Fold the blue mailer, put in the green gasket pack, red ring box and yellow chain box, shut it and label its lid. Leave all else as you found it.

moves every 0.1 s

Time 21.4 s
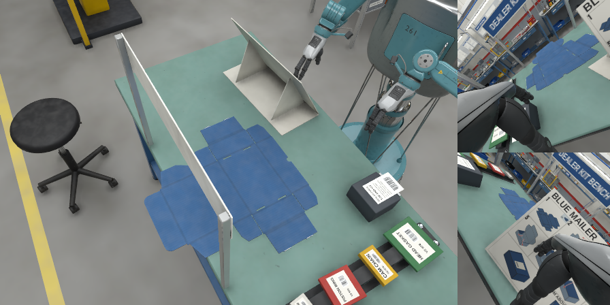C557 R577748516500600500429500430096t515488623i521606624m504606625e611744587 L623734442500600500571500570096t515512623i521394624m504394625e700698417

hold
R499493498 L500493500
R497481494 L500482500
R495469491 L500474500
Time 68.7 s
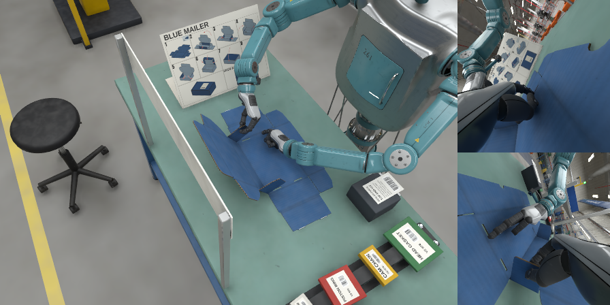C557 R513766455463588471550492414000t513540624i519552625m505552625e545715553 L536786448455588513534531411000t532422595i529389621m506460564e627727397

hold
hold
Li498518504
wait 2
R496500497t508530485i500483491
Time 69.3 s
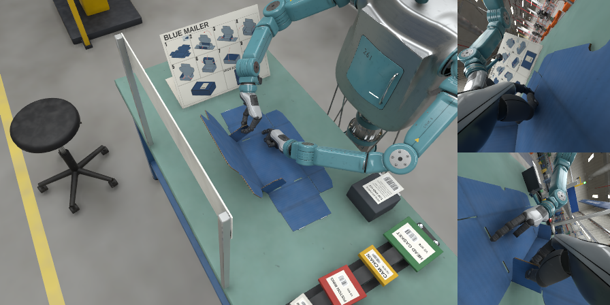C557 R514767456463588470550492414000t513540624i519552625m505552625e545715554 L536786448454588513534531411000t532422595i529390621m506460564e627727397

R488497493
R484497491e495494485
R483499491
R483502492
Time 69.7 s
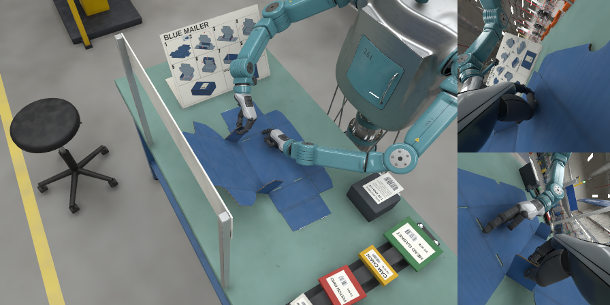C557 R508765453464589471550492414000t517540624i524551624m505552625e543713548 L536786448454588513534531411000t532422595i529390621m506460564e627727398

R484504492
R489504495
hold
hold
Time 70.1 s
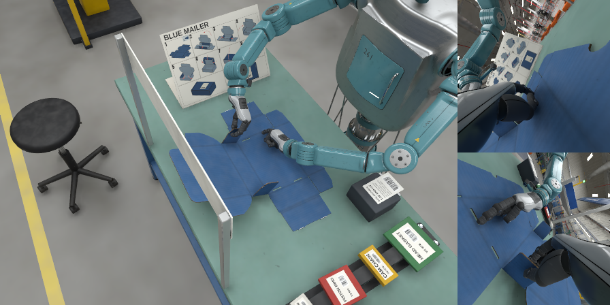C557 R504765451465589471550492414000t517540624i524551624m505551625e543713544 L536786448454588513534531411000t532422595i529390621m506460564e627727398

hold
Rt502516493i497492496m500495497 Li498517505
Rt499500500i500499500m500499500
Rt500499500i500501500m500501500
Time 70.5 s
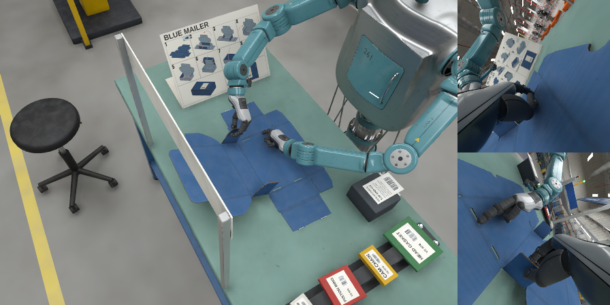C557 R504765451464589471550492414000t517538624i524552625m505552626e543713544 L536786448454588513534531411000t532422595i529390621m506460564e627727397

Rt500499500i501501500m500502500 L498509495496499499500
Rt501499500i501502500m500502500
Rt501498500i501503500m500503500
Rt500492500i500510500m500510500
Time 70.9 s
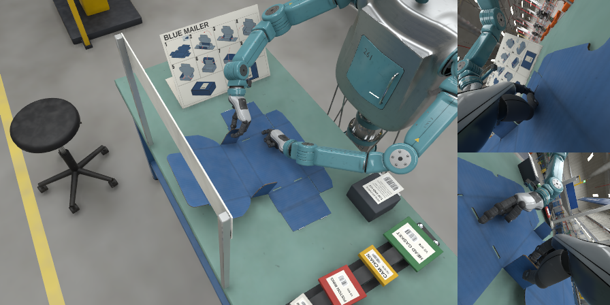C557 R504766451464589471550492414004t517536624i525555625m505555626e543713544 L536786448454588513534531411000t532422595i529390621m506460564e627727398

Rt499490500i499512501m500512500 Li498518504
Rt498493500i499509501m499510500
Ri497504501
Li499517504
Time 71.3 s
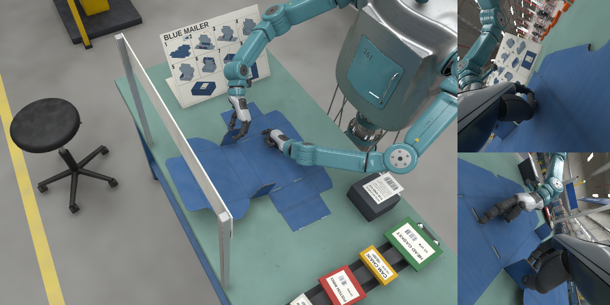C557 R504766451464589471550492414023t516528624i523566626m504566626e543713544 L535786448454588513534531411000t532422595i528391621m506460564e627727398

Ri498501500
hold
hold
Li500517504
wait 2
Li499516504
Li499516504
R498502499
hold
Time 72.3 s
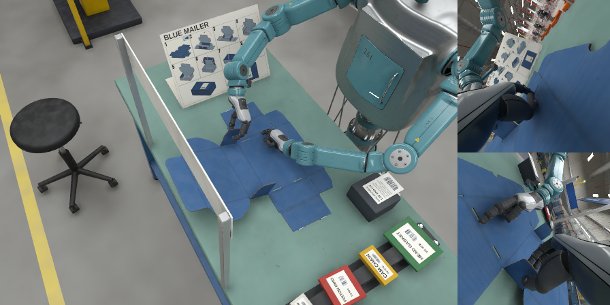C557 R504766451464589471550492414024t515527624i522566626m504567626e543713543 L535786448454588513534531411000t532422595i529391621m506460564e627727398

hold
hold
R499487499 L500498496496500498500
R499474500 L502487496
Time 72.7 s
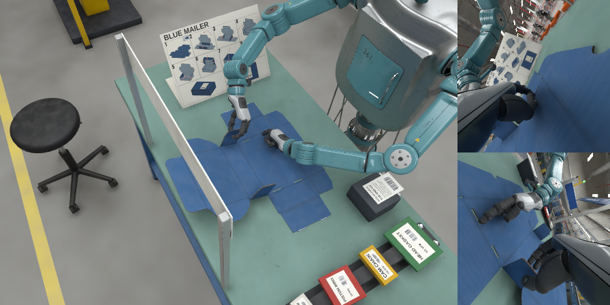C557 R503762451464589471550492414024t515527624i522566626m504567626e543713544 L535784447455589512534529411000t532422595i528399624m506460564e626726397

R501469505501500499500 L509480488499495494500i500512503e502478474
R506472512502501497500 L516479479504488489500i501498500e509474467
R513480522503501494500 L521482470507482485500i501488497e515474466
R519490532504502491500 L523485466508479483500i501486496e520477470
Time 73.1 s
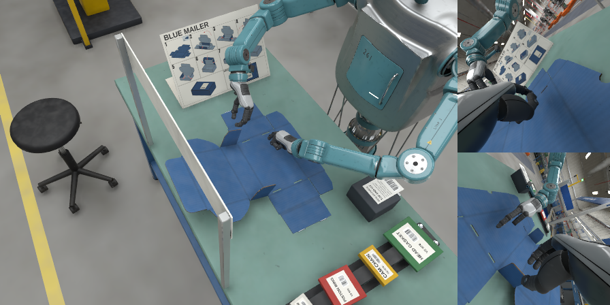C557 R506753456468591474549492413024t515527624i522566626m504567626e541708551 L542777439466593510551527418000t532422595i529401625m506460564e630717384

R523496537505503489500 L520486463508478482500i500490497
R525498536504506488500 L514486463508479483500i500495498
R528500527499514487500 L495487468505483488500
R531502517495521488500 L476489475501488493500
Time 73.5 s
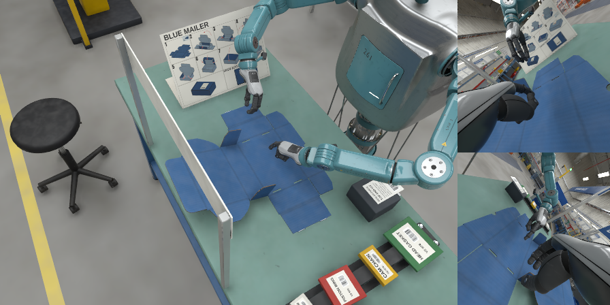C557 R519752471482596479533486407024t515527624i522566626m504567626e544706566 L545771423485598511579519442000t532422595i529391621m506460564e636709377

R532504510494525489500 L467490479498490496500i500499500
R532504507493526489500 L466491480498490497500
R533504506492526489500 L468495482498486497500
R535506506491525490500 L472502486498480496500e478492511
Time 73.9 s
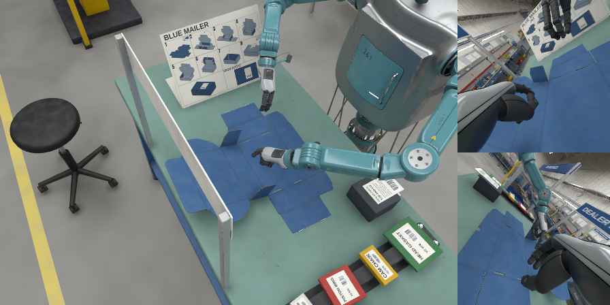C557 R532753473487596476498475403024t515527624i522566626m504567626e551708579 L533768415488599507588514454000t532422595i529390621m506460564e626707381

R540512506491523492500 L480509491497475496500e483496510
R543518505491520494500 L488513496498474497500
R544522504492514497500 L495510499499483498500
R543526503493508500500 L499504500499493500500
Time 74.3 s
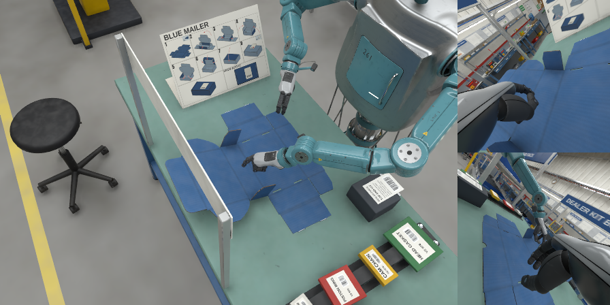C557 R552761475487593466468464412024t515527624i522566626m504567626e565721585 L527772413492600502598508484000t532422595i529390621m506460564e621707385

R541529503494505502500
R541530503494504503500
R542530503494503503500
R540528503495503502500
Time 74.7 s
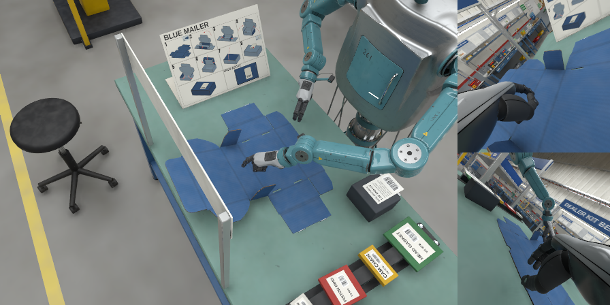C557 R569773476482589458465455418024t515527624i522566626m504567626e588733588 L527772413492600501598508485000t532422595i529390621m506460564e621707385

R525517502
R509507501499500501500
hold
R500501500500500500500
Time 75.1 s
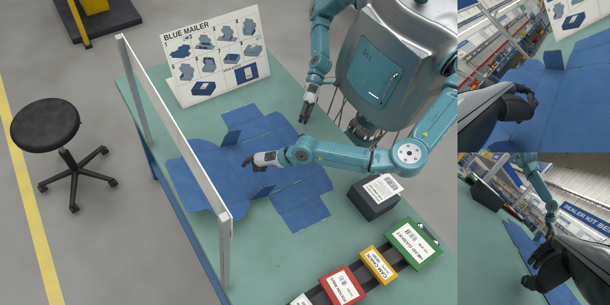C557 R573776476481588457465453419024t515527624i522566626m504567626e598735589 L527772413492600501598508485000t532422595i529390621m506460564e621707385

R500500500 L500500500
hold
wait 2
R500499500
hold
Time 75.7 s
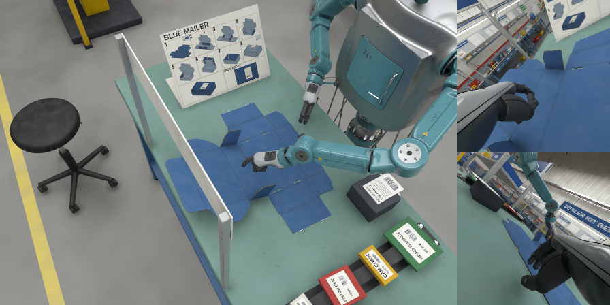C557 R573776476481588457465453419024t515527624i522566626m504567626e598735589 L527772413492600501598508485000t532422595i529390621m506460564e621707385

hold
hold
Rt504502500i500504500
Rt527514497i501519501m500512503
Rt546533485i503547494m500545502
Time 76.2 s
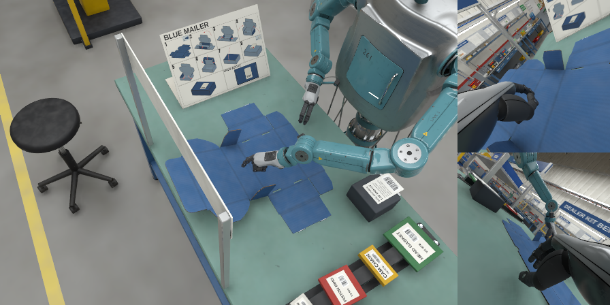C557 R573776476481588457465453419025t523530625i522572626m504569626e597735589 L527772413492600501598508485000t532422595i529390621m506460564e621707385

Rt546550469i504565477m500564493
Rt521558457m500569474
Rt497548461i502527481
Rt491527477i501510491
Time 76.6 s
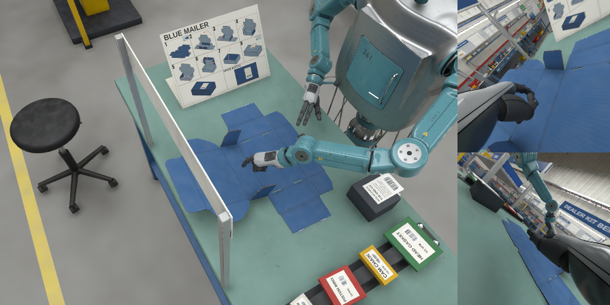C557 R573776476481588457465453419031t565597578i526637603m504649607e597735589 L527772413492600501598508485000t532422595i529390621m506460564e621707385

Rt494508493i501503498m500505496
Rt498496507i501495505m500481514
Rt492488515i502482515m501423519
Rt482483517i502477516m501393482
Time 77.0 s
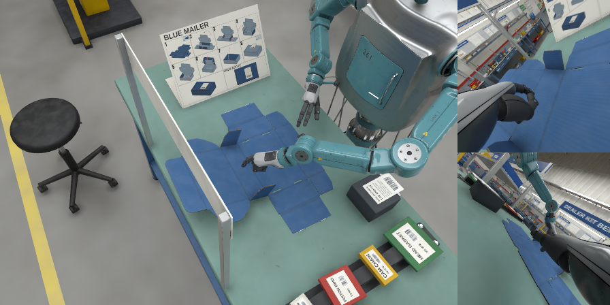C557 R573776476481588457465453419006t556594586i528628611m504601627e598735589 L527772413492600501598508485000t532422595i529390621m506460564e621707385

Rt475483512i502483511m501416445
Rt480489506i501489506
Rt490493502i500492504
Rt497498501
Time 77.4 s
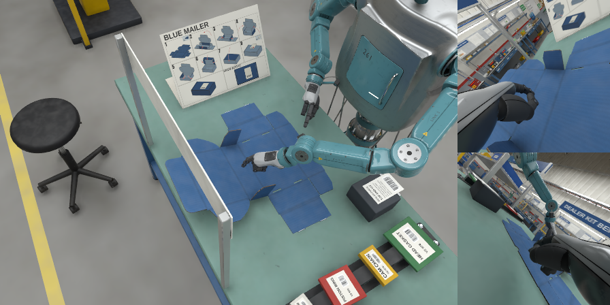C557 R573776476481588457465453419000t533580595i529612621m505540568e598735589 L527772413492600501598508485000t532422595i529390621m506460564e621707385

Rt499498500m500500495
R501503499i500499500 L496504497
R502508499498500501500t500498499 L490512493
R502511498497500501500 L487518492
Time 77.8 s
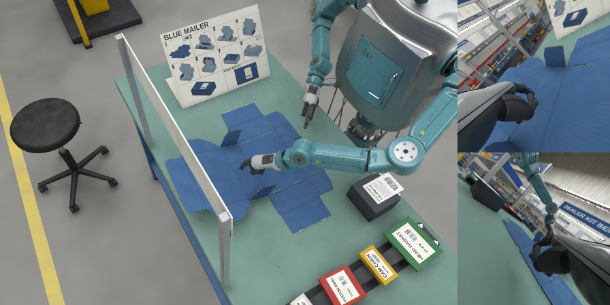C557 R574778476481587456465451420000t533578595i529610621m505540564e599736588 L524775411492600501598508485000t532422595i529390621m506460564e619708387

R503512498497500501500 L490519494500501500500
R503512498497501501500 L493518496
R503513498498501501500 L494518496
R503513498498500501500 L496514497
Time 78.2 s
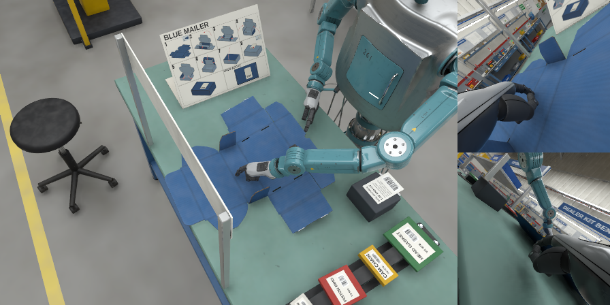C557 R575783475479585452465448422000t533578594i529610621m505540564e606738586 L521783409492600502598508484000t532422595i529390621m506460564e616711393

R503512498497500501500 L498507499
R502509499
R501505499499500501500
hold
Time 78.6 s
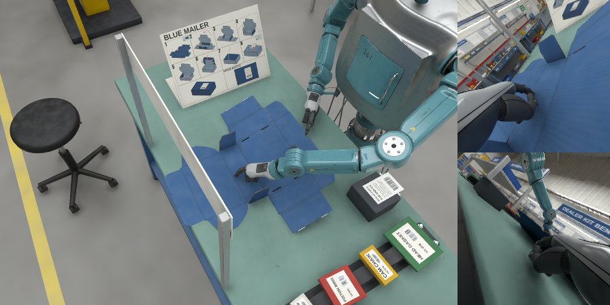C557 R576786474478584450466445423000t533578594i529610621m505540564e611740584 L521783409491600502598509484000t532422595i529390621m506460564e615712395

hold
hold
R493501497
R486502494
R483502492 Li499501500
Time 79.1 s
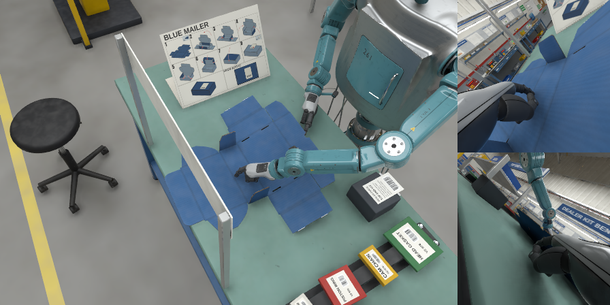C557 R573787473477584450466445424000t533578594i529610621m505540564e609740583 L521783409491600502598509484000t532422595i529390621m506460564e615712394

R484501492
R484500492
R485500493 L502499500500501499500
R491499495 L508486503500507500500i499501501
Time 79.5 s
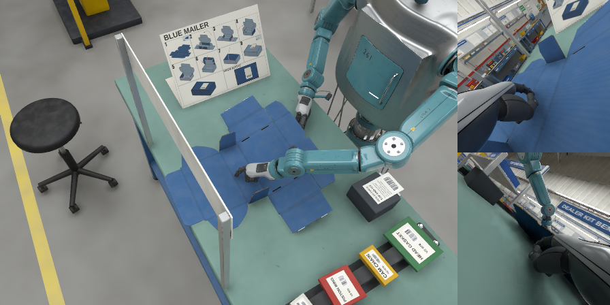C557 R566787470478584450466445423000t533578594i529610621m505540564e602742580 L521783409491600502598509483000t532422595i528390621m506460564e615712394

L514473507500514502500
L516468509501520504500i501500500
L516473511501523505500
L512485513500526506500
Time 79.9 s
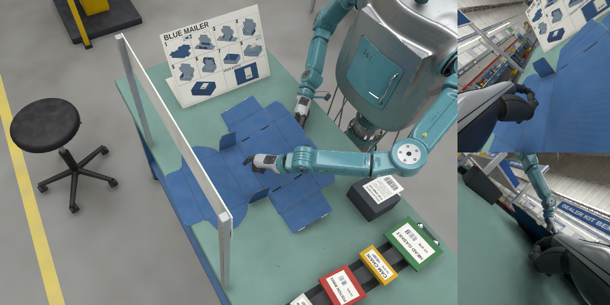C557 R566787469478584450466445423000t533578594i529610621m505540564e601742580 L527772413487599505590514458000t532422595i529391621m506460564e622708385

L509497515499528507500i500499500
L506504516499528508500
L505508516499528508500
L505511515499528508500
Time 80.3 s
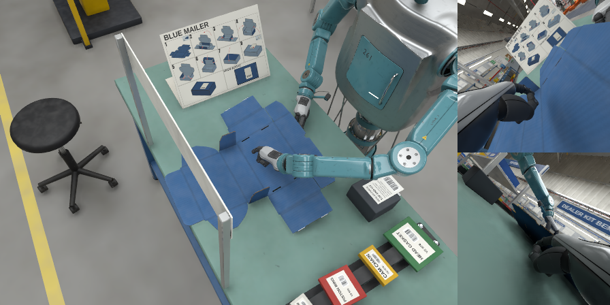C557 R566787469478584450466445423000t533578594i529610621m505540564e601742580 L530773419479597511564522427000t532422595i529390621m506460564e622714389

L504514514498526508500
L503516509498519506500
L502519505499510503500
L500519502
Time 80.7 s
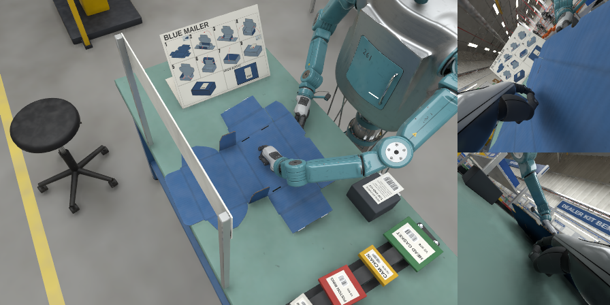C557 R566787469478584450466445423000t533578594i529610621m505540564e601742580 L531779424474595516539525412000t532422595i529390621m506460564e617717397

R499500500 L500519500500501500500
R497500499 L500519499
R494499497 L500520500499500500500
L501517501
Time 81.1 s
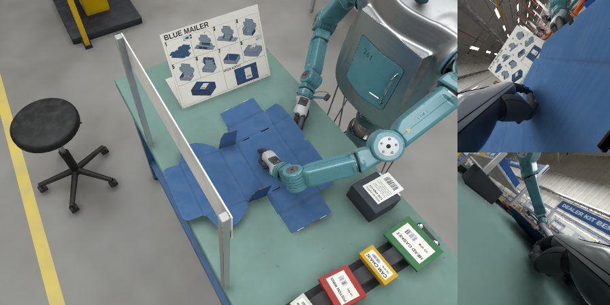C557 R565787469478584450466446423000t533578594i529609622m505540564e600742579 L531784424473595518538528412000t532422595i528385619m506460564e613718404

hold
Li502507503
Ri500503499
L501510500495500499500t501501501i503509503
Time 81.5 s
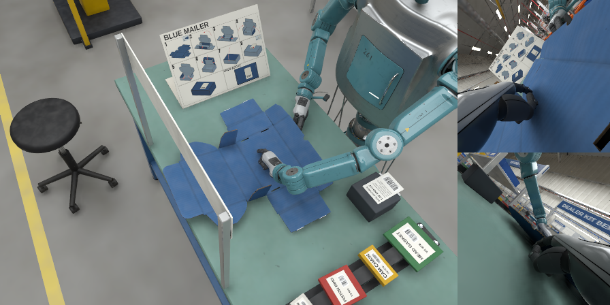C557 R564787469477584450466445423000t533578594i529608622m505540564e600742579 L531785424473594519538529412000t532421594i528383618m506460564e613718405

Ri500504498 L501512500493500502500i503510504
L501514501491500505500i503513505
L502514501491500504500t501502502i502515506
Li502516506
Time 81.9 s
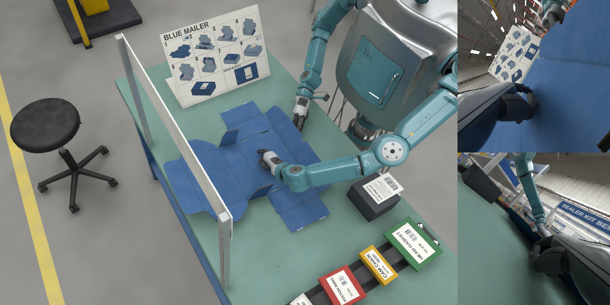C557 R564787469477584450466445423000t533578594i529609622m505540564e600742579 L531786424466593515536528411000t533422595i528384619m506460564e617721401

Lt500501501i502516506
R498499500i499504499 L501511499t499500500i503515505
Lt499499499i503515505
Li503516505
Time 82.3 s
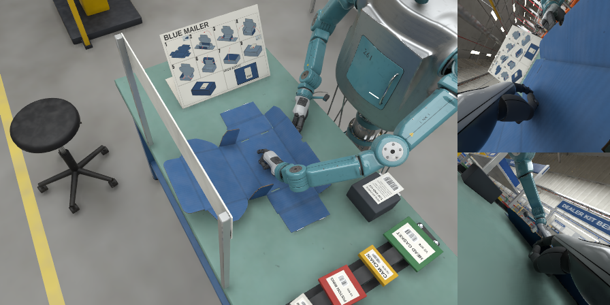C557 R564787469477584450466446423000t533578594i529610622m505540564e599742579 L531786424466593515536528411000t533422595i528385619m506460564e617721401

Ri499503498 Li503516505
Ri499504498 Li503517505
Ri499504498
Ri499504498 Li502518505
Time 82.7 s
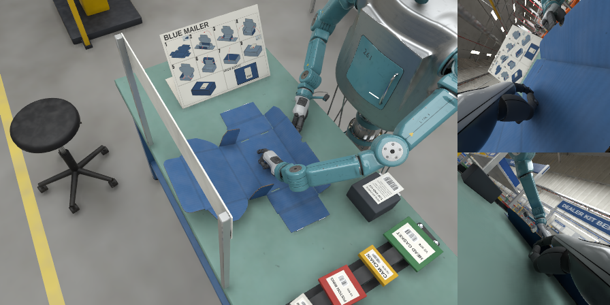C557 R564787469477584450466446423000t533578594i529610621m505540564e599742579 L530786424466593515536528411000t532422594i529387620m506460564e617721401

hold
R495494499 Li502518506
R487485497i499503499e478494502
R479479494 Li502519506
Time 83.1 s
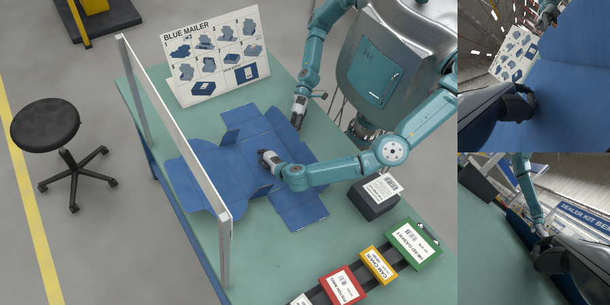C557 R561783468477584451467446423000t533578594i529609621m505540564e595741580 L530786424466593515537528411000t532422594i529387620m506460564e617721401

R474479490 Li502521506
R472486488
R469495486i497507497 Li502522506
R469504486502501498500i496508497
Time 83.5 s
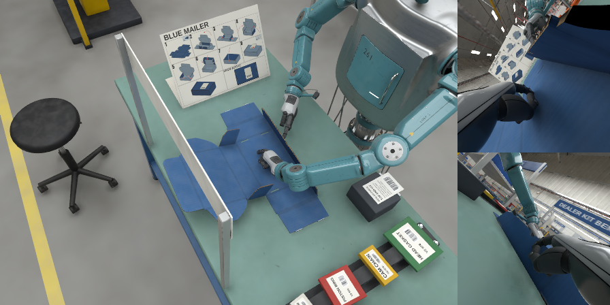C557 R550779463478584450467446423000t533578594i530608622m505540564e582739576 L530786425466593515537528411000t532422594i529389621m506460564e617721401

R472510487506501496500i496508497 Li502521505
R479512492508502496500i496505498
R488508497i497503499 Li502521505
Ri496503499
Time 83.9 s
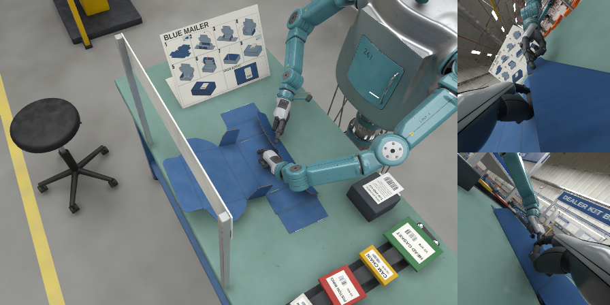C557 R545781460481587455465451420000t533578594i530615619m505540564e573736571 L530786425465593515537528411000t532422594i529390621m506460564e617721401

Li502521505
Ri495500500
R500499502505502498500i495499501
R510487507509502496500
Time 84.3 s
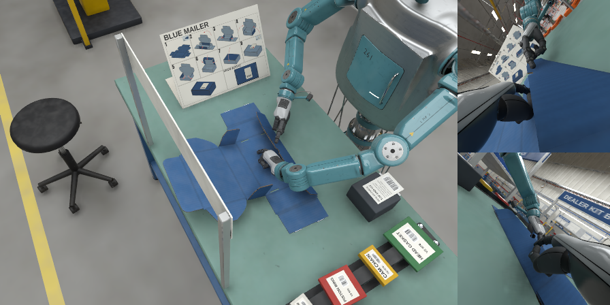C557 R546780461481589458465454419000t533578594i529616619m505540564e572736572 L530786425465593515537528411000t532422594i529390621m506460564e617721401

R522479513512502494500i495498501
R532481518514501494500i497496502e488486509
R532482519514502494500i498495502 L502507497495501497500
R524478518514505493500i498495502 L501494498496501495500e498491491
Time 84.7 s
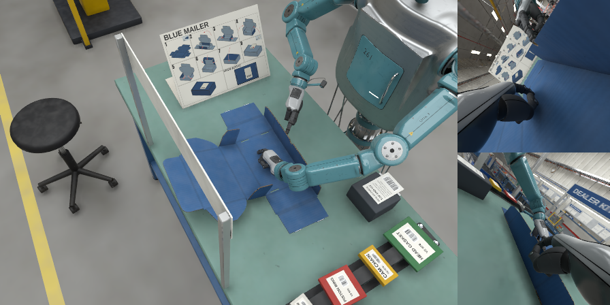C557 R558771469488596475459472413000t533578594i525611621m505540564e568731575 L530785425467593516537528411000t532422594i529393623m506460564e617721402

R513470518514507492500i499496501 L501481498498500494500i502520504e500486484
R503461516514510492500i501499501 L501471497500498493500i500516502e503484481
R492459515512513493500i504500500 L503463494500494493500i499498500
R479465515509515495500i504501499 L512462486499486490500i500490499
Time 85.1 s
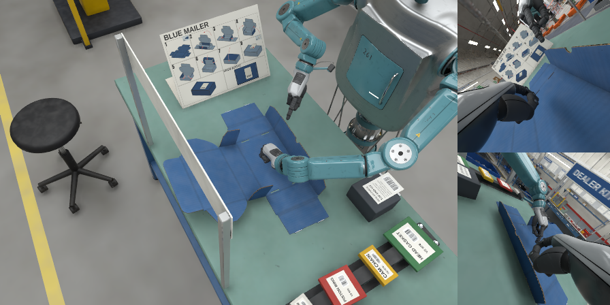C557 R558755476496600492444491418000t533578594i527609622m505540564e561728571 L532772423476596513545523414000t532422594i530408626m506460564e619715393

R468473514507517496500 L520461480499480489500i499487498
R462479513505519497500 L523460479500477489500i498489497
R458483513503520498500 L524462480500475489500i499490497
R456484512502519498500 L525465481500474489500i499492497
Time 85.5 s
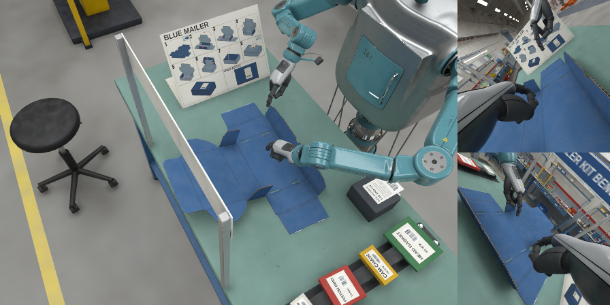C557 R541746482499600499423498436000t533578594i529609621m505540564e555723568 L542756413488599505575512435000t532422594i529394623m506460564e631703376

R463487509502515498500 L527471482500473490500e525469476
R481493504501508499500 L528480485500471493500i500498499
L530487488501470495500
R500500500 L531491490501470497500
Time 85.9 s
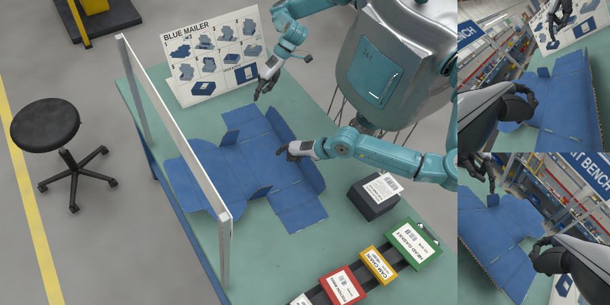C557 R534743484501600500417500444000t533578594i529609621m505540564e553721566 L555748407496600502596504471000t532422594i529390621m506460564e643693367

L531493491500471497500
L531494491500471497500
L531493490500470497500
L531493490500470497500
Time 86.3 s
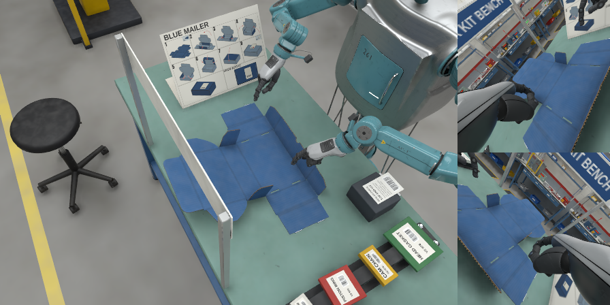C557 R534743484500600500417500444000t533578594i529609621m505540564e553721566 L568745402499600500599501514000t532422594i529390621m506460564e653693364

L525495492500476498500
L513498496500487499500
L503500499
hold
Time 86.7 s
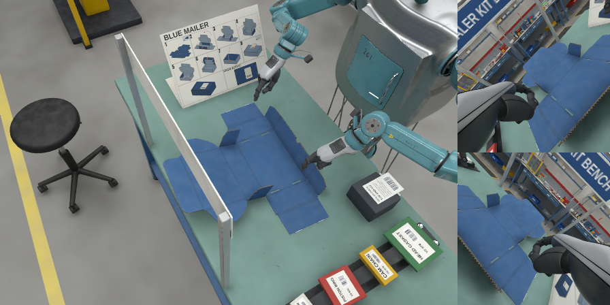C557 R534743484500600500417500444000t533578594i529609621m505540564e553721566 L573744401500600500595500531000t532422594i529390621m506460564e656693364

hold
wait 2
R501501500
hold
hold
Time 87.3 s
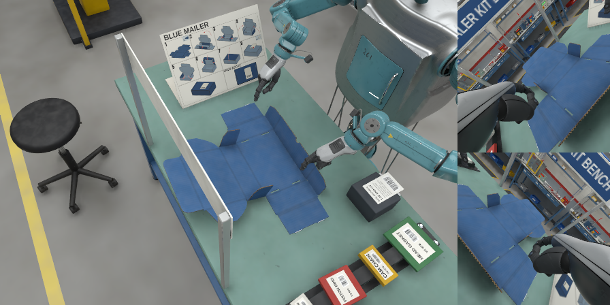C557 R534744484500600500417500444000t533578594i529609621m505540564e553721566 L573744401500600500595500531000t532422594i529390621m506460564e656693364

hold
Lt500501501
Lt499514515i498501501m500502510
Lt495541529i495502502m499492537
Lt489568530i493507504m499464556
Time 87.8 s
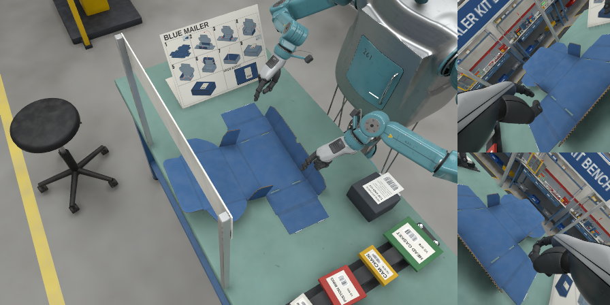C557 R534744484500600500417500444000t533578594i529609621m505540564e553721566 L573744401500600500595500531004t530445616i525391622m506460588e656693364

Lt487569516i494503502m498441548
Lt487550502i497502501m499448525
Lt492530495m500470505
Lm500483500
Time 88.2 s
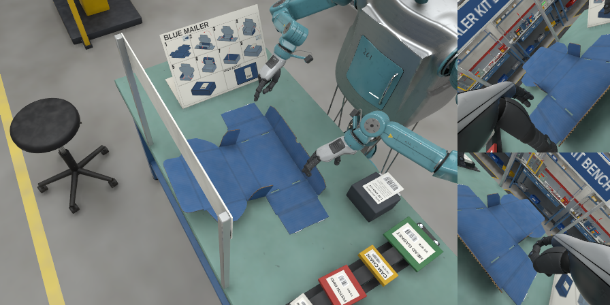C557 R534744484500600500417500444000t533578594i529609621m505540564e553721566 L573744401500600500595500531094t516508624i521394624m504402626e656693364

hold
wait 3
Rt499500501
Rt499491511i499500501m500499507
Rt495464528i496498502m500504531
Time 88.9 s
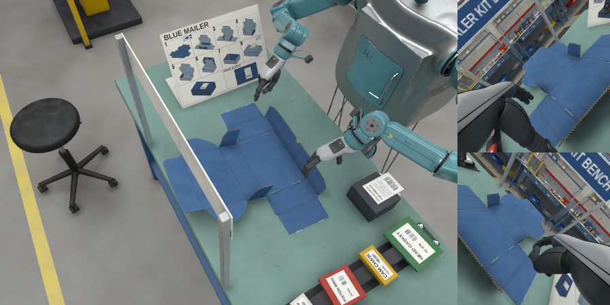C557 R534744484500600500417500444000t533576597i528610621m505539565e553721566 L573744401500600500595500531096t516512623i521394624m504394626e656693364

Rt490435531i494497503m500527554
Rt486424518i494496502m499559552
Rt486442502m499556530
Rt491467496m499537508
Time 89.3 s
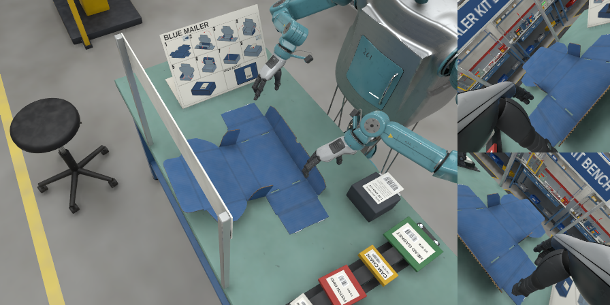C557 R534744484500600500417500444079t520501626i522604625m504587626e553721566 L573744401500600500595500531096t516512623i521394624m504394626e656693364

Rm500519500
hold
hold
hold
